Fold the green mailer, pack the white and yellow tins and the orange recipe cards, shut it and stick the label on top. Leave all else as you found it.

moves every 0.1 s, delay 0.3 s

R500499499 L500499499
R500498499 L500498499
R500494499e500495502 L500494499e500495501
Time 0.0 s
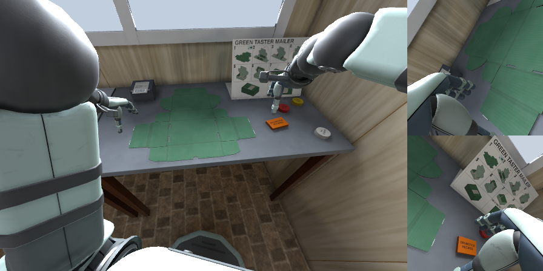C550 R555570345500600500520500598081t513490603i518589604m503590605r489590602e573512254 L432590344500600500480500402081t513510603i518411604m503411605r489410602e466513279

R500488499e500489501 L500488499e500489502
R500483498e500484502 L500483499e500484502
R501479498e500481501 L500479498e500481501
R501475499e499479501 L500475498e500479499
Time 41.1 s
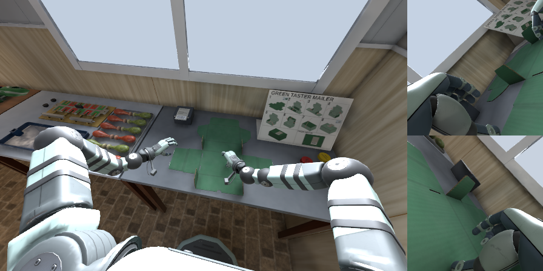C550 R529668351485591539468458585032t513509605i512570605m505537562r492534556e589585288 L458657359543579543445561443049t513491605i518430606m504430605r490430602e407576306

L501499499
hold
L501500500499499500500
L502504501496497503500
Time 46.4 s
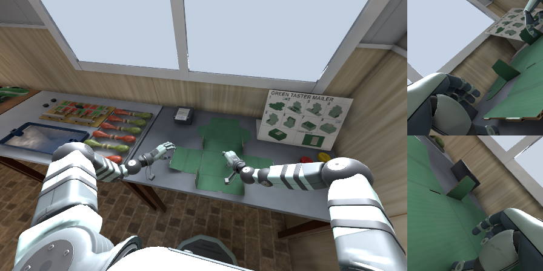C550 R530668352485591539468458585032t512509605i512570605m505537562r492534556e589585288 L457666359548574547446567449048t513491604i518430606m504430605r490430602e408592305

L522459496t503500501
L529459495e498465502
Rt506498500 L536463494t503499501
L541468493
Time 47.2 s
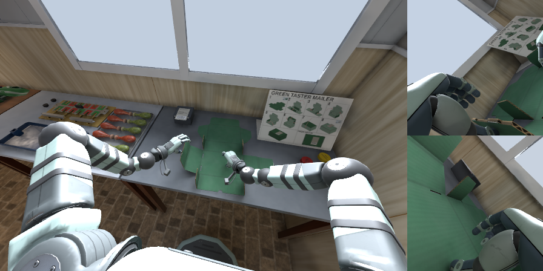C550 R530668351485591539468458585031t515510605i512570605m505537562r492534556e589585288 L480644356548574547447567449049t511492605i518430606m504430605r490430602e411572308

Rt500496500 L524492496
Rt499495500 L497474500
Rt498495500 L477464502
Rt497495500 L472465502t501501500
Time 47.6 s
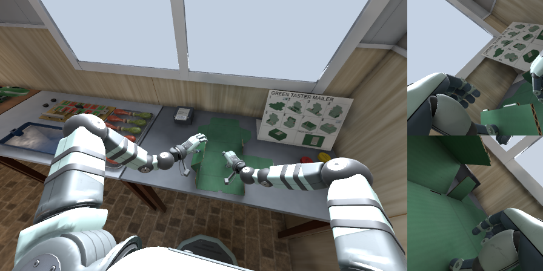C550 R529668351485591539468458585031t516510604i512570605m505537562r492534556e589586288 L501641353548574547446567449047t513489605i518430606m504430605r490430602e424572314

L482478502
Rt497495500 L494493501t499501500
Lt498500500
hold
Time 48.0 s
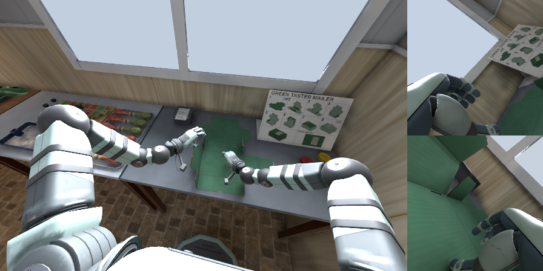C550 R529668351485591539468458585031t515510604i512570605m505537562r492534556e589586288 L495628353548574547447567449048t514491605i518430606m504430605r490430602e416560309

Rt497495500
hold
R506494498t498502500i501496500 L503500499499503503500t500504500i500496500m500496500r500496500
R514475497500499500500t498505500i500495500e518481491 L506501498497509508500t500507500i500493500m500493500r500493500
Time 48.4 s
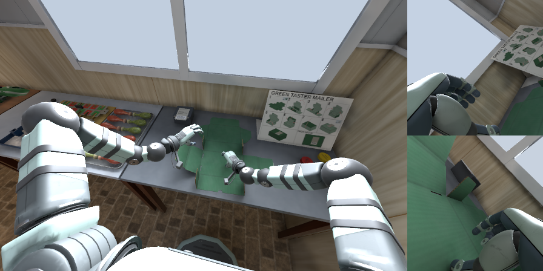C550 R529668351485591539468458585031t514510604i512570605m505537562r492534556e589586288 L493626354548574547447567449048t513491605i518430606m504430605r490430602e415558308

R519458497501498500500t499505500i500495500 L508501497496512511500t500511500i500490500m500490500r500490500
R520454494500497500500t500505500i500495500 L508501496495513513500t500512500i500489500m500489500r500489500
R518461489499495498500t500501500i500499500 L507501497495513513500t500512499i500490500m500488500r500489500
R516469484497490497500t501510499i501490499m500500499r500500499 L507502497495513513500t500509499i500491499m500490500
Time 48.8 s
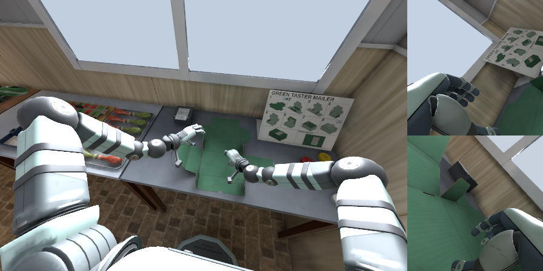C550 R533661350485591539467458585027t512512604i513566605m505537562r492534556e593582285 L495627353546579541437561452057t513495605i518425606m503425605r490425602e416555307

R512480480495486496500t500500501i500499500m500500501r500501500 L508503497495513513500r500494500
R509489478495485495500t500503500i500496500m500500501r500501500 L508503498496513513500
R507495478495485494500t500498500i500503500m500500501r500500501 L508503498496513512500
R505498478494485494500i500502500e505489491 L509504497495513512500
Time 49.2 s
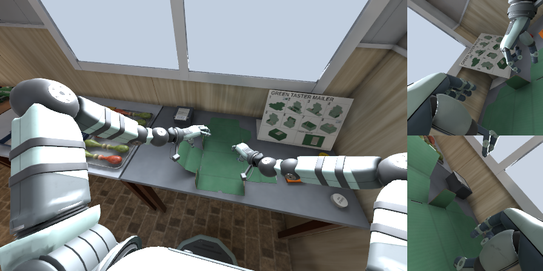C550 R540646345484592535456462581018t513518604i513560605m505537562r492534555e602566278 L497629352536589526419544462081t513509604i518413605m503412606r489413602e424544307

R504499479494485494500t500499500r500499500 L510505497495513512500
R504499478495485495500 L511507496496513512500
R504499478495485495500 L513510496496513513500
R504499478495485495500 L515514496495513513500
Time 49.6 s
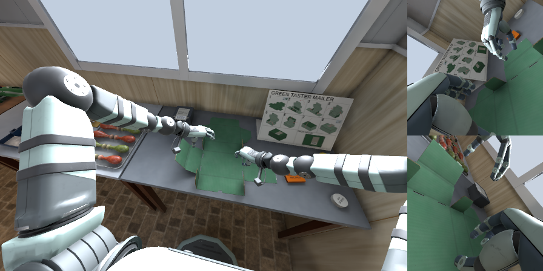C550 R543644334486597522433474570020t513517604i513562605m505537563r492534556e606557272 L501631351521597512405523479081t513510603i518411604m503411606r489410602e437538307

R504499479495485494500 L519521495495512512500
R504499479495486494500 L524530493497511510500
R503499478494485495500 L527537493498508507500
R503499478494485495500 L529541493
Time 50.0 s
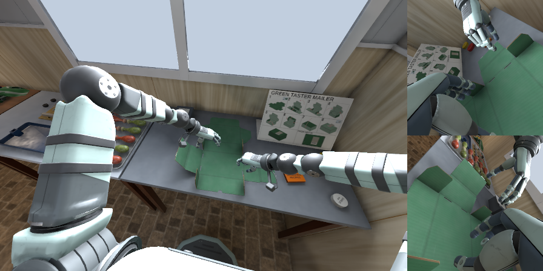C550 R545644326489599513419484556021t513516604i513562605m505537563r492533555e606553270 L506636350505600504400505495081t513510603i518411604m503411606r489410602e447539309

R503504480495486495500 L528543493500501501500
R502514481496487495500 L528545493500500500500
R502515486497491496500 L522534495
R500508493 L510515497
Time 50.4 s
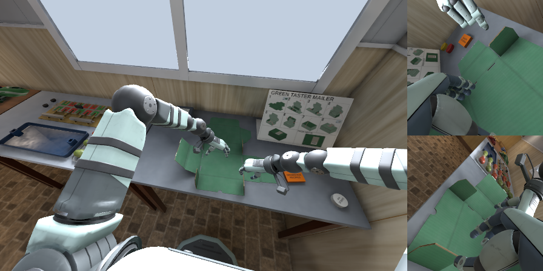C550 R547644316496600504408495538021t513516604i513562605m505537563r492533555e604548269 L518653347496600500400496505081t513510603i518411604m503411606r489410602e462551313

hold
hold
L498499499
hold
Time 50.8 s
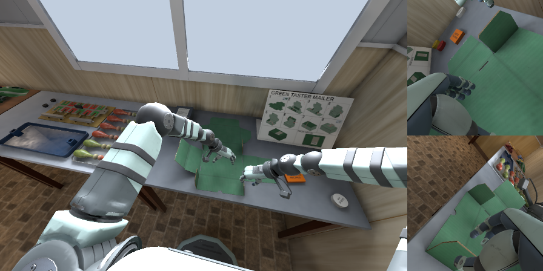C550 R547649311500600500404500528021t513516604i513562605m505537563r492533555e602548271 L526665345496600500400496505081t513510603i518411604m503411606r489410602e469564315

hold
R499500500 L497500500
R499499500
hold
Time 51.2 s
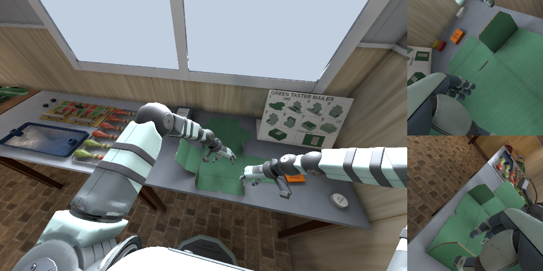C550 R548649312500600500404500528021t513516604i513562605m505537563r492533555e602548271 L526665345496600500400496505081t513510603i518411604m503411606r489410602e469564315

hold
hold
hold
hold
hold
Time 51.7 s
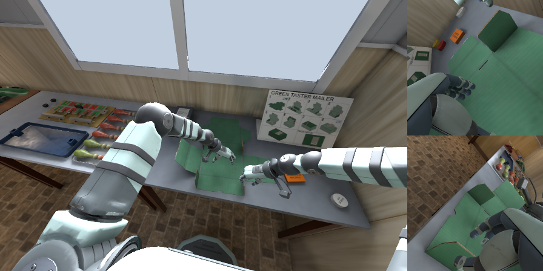C550 R548649312500600500404500528021t513516604i513562605m505537563r492533555e602548271 L525665345496600500400496505081t513510603i518411604m503411606r489410602e469564315

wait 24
R497516498t500502500i500499500 L500513500
R496531497t500505500i500496500 L501526501
R501531498t500505500 L501526500
R506523498t500505500i500496500 L500517500
R505512498t500504500i500496500 L497512498
Rt500504500i500496500 Lm498497501
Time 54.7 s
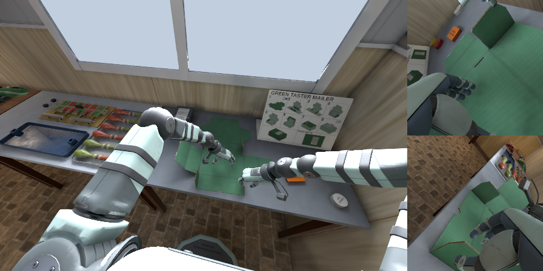C550 R547656312500600500404500528018t513518604i513561605m505537563r492533555e601553275 L526671346496600500400496505081t513510603i518411604m503411606r489410602e470570316

Rt500504500i500496500
Rt500504500i500496500
Rt500504500i500496500 Lm498498502
Rt500504500i500496500
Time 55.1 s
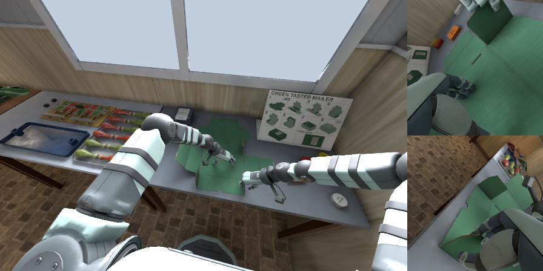C549 R549662312500600501404499528011t513523604i513556605m505537562r492533555e602558277 L527673347500600502400500505081t513510603i518411604m504411604r489410602e470574317

Rt500504500 Lm498497502
Rt500504500i500501500
R502502499t500504500i500501500 Lm497497502
R502501500t500504500
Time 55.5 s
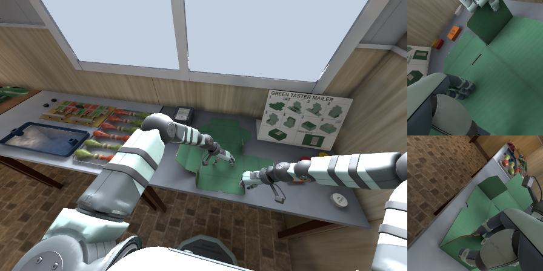C549 R549662312499600501404499528004t513528604i513553605m505537561r492533555e602558277 L527673347500600501400500505081t513510603i518411604m504411604r489410602e470574317

R503497505t500504500 Lm497496502
R503492511t500504500 L499510498
R502488515t500504498i501493498
R503489516t501516493i503481493m500500498r500501498e498496500 Lm496495501
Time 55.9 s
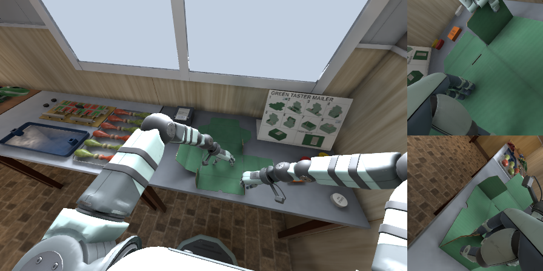C549 R549662312500600500404499528000t513532605i513553606m505537562r492533555e602558277 L527673347501600501400501505081t513510603i518411604m504411605r489410602e470574317

R503491517t499500500i500499500m499500500r500501500e498498501
R503493519t500506498i500495499e496500504 Lm496494501
R503495522t502520490i503482492m500500498r500500499e493502507
R503498524t505533479i507470481r500500498e493506508 Lm498498501
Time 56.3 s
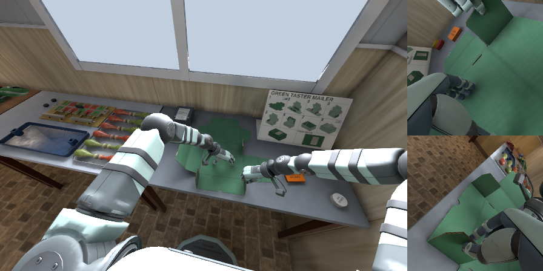C549 R550658318500600500404500528000t513537603i514549604m505537562r492534555e601556278 L527673347501600501400501505081t513510603i518411604m504412606r489410602e470574317

R503502526t505533477i507469479
R504506527t505533478i506469479m500500497r500500498 Lm500504501
R505512526r500500498 Lm501505502
R505516523m500500497r500500498 Lm503507502
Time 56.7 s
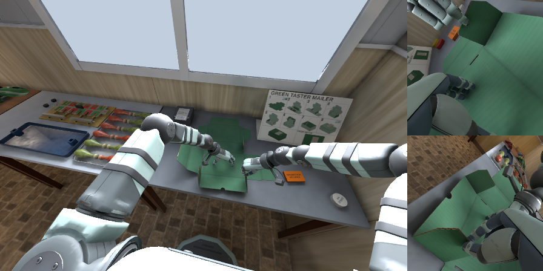C549 R551656328500600499404500528000t513539603i515547604m505537560r492534554e598558281 L527673348501600502400501505081t513510603i518411604m499404605r489410602e470574317

R504514513m500500497r500500498 Lt501501500m504508502
Lm505510502
Rt510531479m500500498r500500498 Lm504511502
Rm500500498r500500498 Lm504512503
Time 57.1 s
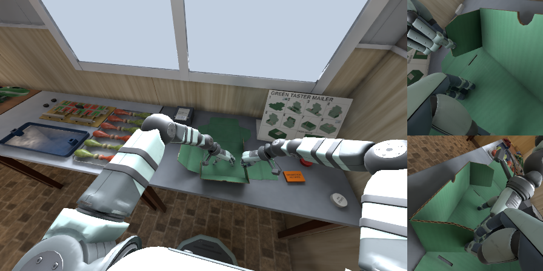C549 R552659337499600500404499528000t510540602i514547604m505537558r492534552e595563285 L527673348500600502400500505081t512510603i518411604m499404604r489410602e470574317

Rt508524486i505475486 Lm504512503
Rt502509496i501491496m500500501r500500501 Lm505513503
R502504498t499500500i500501500 Lt500499500m505514503
Rt500499500 Lm505516503
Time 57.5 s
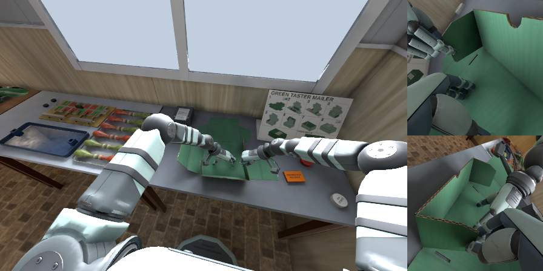C550 R552660338499600500404499528000t510540602i514547604m505537554r492534549e594564285 L527673347500600502400500504081t513511603i518411604m500405604r489410602e470574317

R501503498 Lm506516504
Rt501499500i500500499 Lm506517504
Rt501498500i500502500 Lt499499501m506517504
Rt501490500i499508500m500500502r500500502 Lm505518503
Rt502484501i499512501r500499503
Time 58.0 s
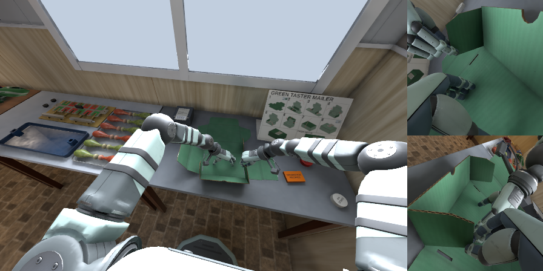C550 R552661338500600500404500528000t509538603i514550605m505537556r492534550e593564284 L527673347500600502400500504081t513511603i518411604m501406604r489410602e469574316

Rt502482501i499514501r500499504 Lm504518503
Rt502487501i499509501m500500502
Ri499503501m500500504r500500502 Lm503517503
Ri500499500m500500504
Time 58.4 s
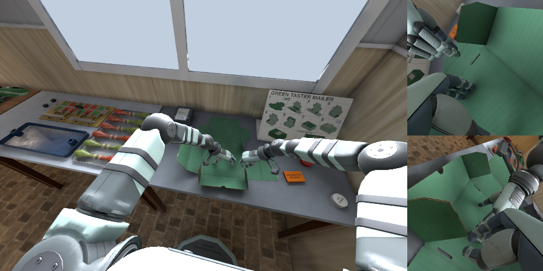C550 R552661338500600500404500528008t511527603i513558605m505537557r492534552e593564284 L527673347501600502400501504081t513510603i518411604m504409605r489410602e469574316

Ri500498500m500500503
Lm501515502
R499499500i500499500m500500501
R499495501
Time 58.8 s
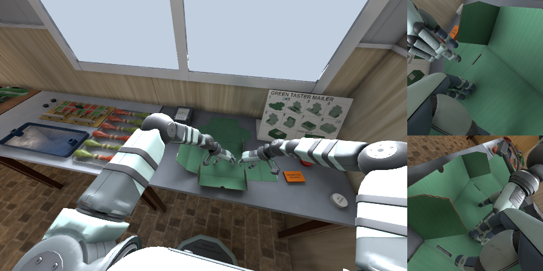C550 R552661338500600500404500528021t512517604i512564606m505537561r492534555e594564284 L527673347501600502400501504081t513510603i518411604m505411605r489410602e469574316

R500480504501499499500 Lm500513502
R500467509502499499500
R501471522506499499500
R502482535509499498500 Lm500512503
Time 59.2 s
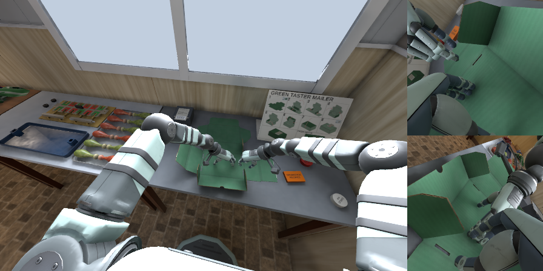C550 R552659338500600500404500528021t512517604i513563606m505537562r492534555e593564284 L527673347501600502400501505081t513510603i518411604m505412605r489410602e469574316

R503490542511498497500 Lm500511503
R504494544511498497500
R504495544511498497500 Lm500510502
R504497542511498497500
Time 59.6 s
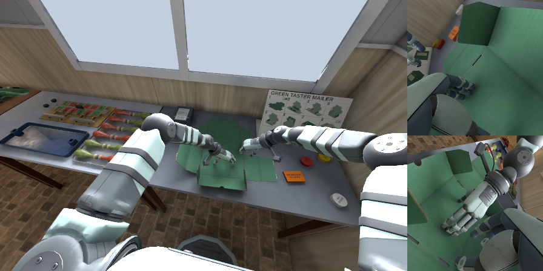C549 R554648352503599513403500526020t512517604i513563606m505537562r492534555e590559286 L527673347501600502400501505081t513510603i518411604m504413606r489410602e470574317

R504506539509498497500 Lm500510502
R503515535506499498500 Lm499509502
R501512521
R501505507 Lm499508502
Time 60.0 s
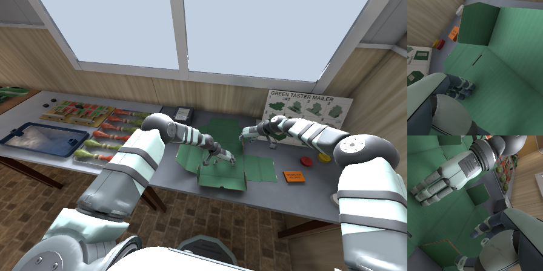C550 R556646369506596526403500523020t512517604i513563606m505537562r492534555e584566290 L527673347501600502400501505081t513510603i518411604m504412606r489410602e470574317

R501499501
Lm499508502
Lm500507502
hold
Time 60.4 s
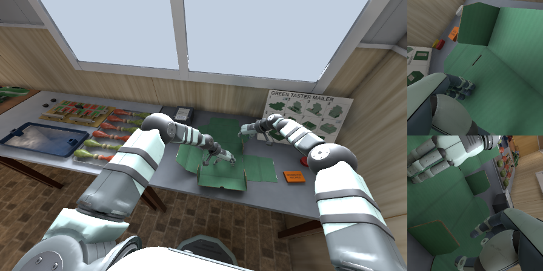C550 R557650377507595530402500522020t512517604i513563606m505537562r492534555e578578293 L527673347501600502400501505081t513510603i518411604m504412605r489410602e470574317

hold
Lm499507503
R500501499 Lm499507503
Lm499506503
R500500499
hold
Lm499506502
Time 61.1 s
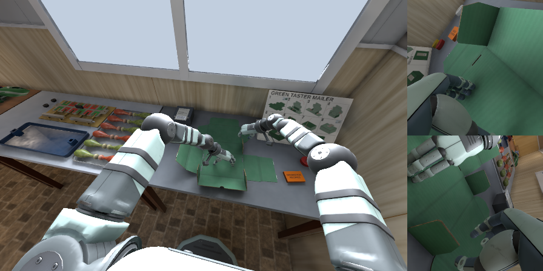C550 R557650377507595530403500522020t512517604i513563606m505537562r492534555e578578294 L527673347501600502400501505081t513510603i518411604m504411605r489410602e470574317

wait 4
Lm499505502
hold
hold
R500515501500499500500i500498500
R500529503500498500500t501504501i500494500 Lm499505502
R502529501
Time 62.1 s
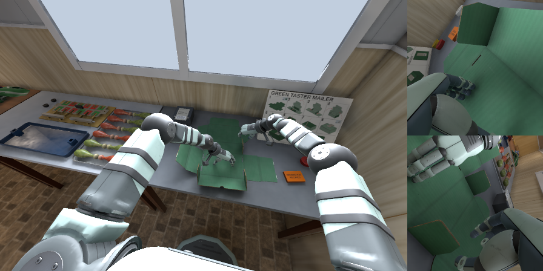C549 R557650377507595530403500522020t512517604i513563606m505537562r492534555e578578294 L527673347501600502400501505081t513510603i518411604m503411605r489410602e470574317

R505521500t500504500i500494500
R504511499t500506500i500494500
Rt500506500i500494500e497506499
Ri500494500 Lm499505502
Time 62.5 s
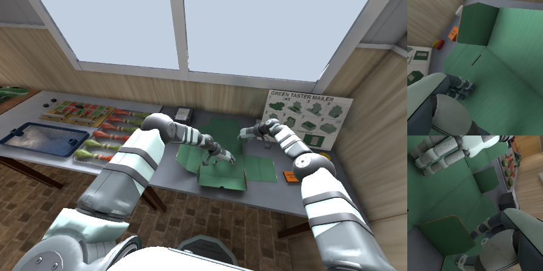C550 R557660378506595530402500521016t513519605i513559606m505537562r492534555e573591294 L527673347501600502400501505081t513510603i518411604m504411605r489410602e470574317

Rt500505500i501493500 Lm499505502
Rt500506500i501493500
Ri500499499
Rt500506500
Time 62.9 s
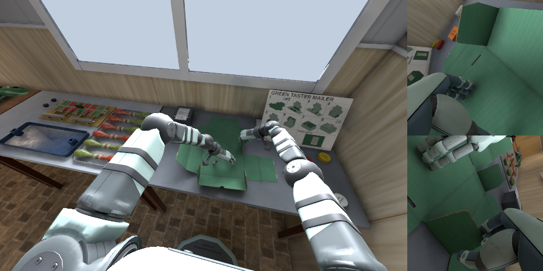C549 R558662378506595530402500521007t513525605i513552606m505537561r492534555e570596293 L527673347501600502400501505081t513510603i518411604m503410605r489410602e470573317

Rt500506500
Rt500506500
R501501498t501509497i502489497m500500501
R500496494501500499500t502520489i504477490m500500498r500500498e517478500
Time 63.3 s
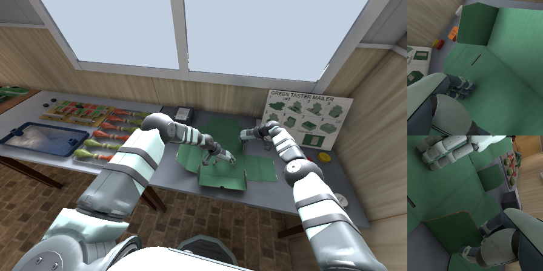C549 R558662378506595530402500521000t513532605i513551606m505537561r492534555e570596293 L527673347501600502400501505081t513510603i518411604m503410605r489410602e470573317

R500491487502500499500t504529480i507466480m500500497e527460499
R501488482t505532477i507466477r500500497e523455499
R500489481501500501500t506531478i507466477m500500497e516463499
R498490479502500500500t506531479r500500498
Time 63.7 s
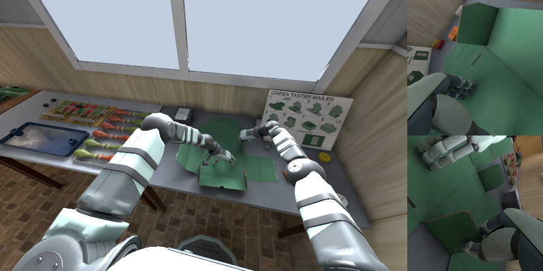C550 R558661378507595531402501520000t513538604i514548605m505536561r492534555e573592293 L527673347501600501400501505081t513510603i518411604m503410605r489410602e470573317

R498492478m500500497r500500498
R498495475501500500500t507530479r500500498
R498498472
R498502470496500500500m500500498r500500498
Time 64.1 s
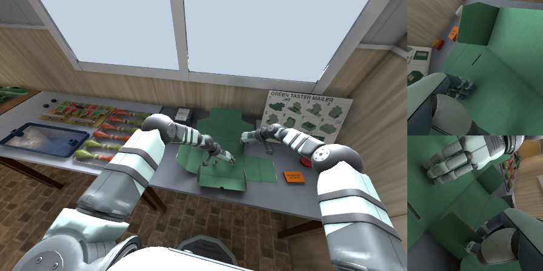C550 R557658371507594534402500521000t512539603i514547605m505537557r492534552e581576292 L527674347501600501400501505081t513510603i518411604m504411605r489410602e470574316

R498506470493500501500 Lm499504503
R497511473491500502500
R498515476490500502500t507529480m500501498r500501499
R499512483493500501500 Lm499504502
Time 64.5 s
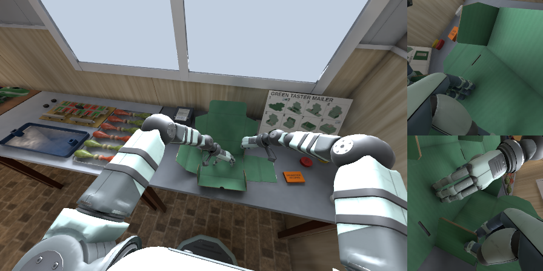C550 R556657361507594535402500521000t512539602i513548605m505537555r492534550e584565290 L527674347501600501400501505081t512510603i518411604m503411605r489410602e470574317

hold
hold
Rr500501499
hold
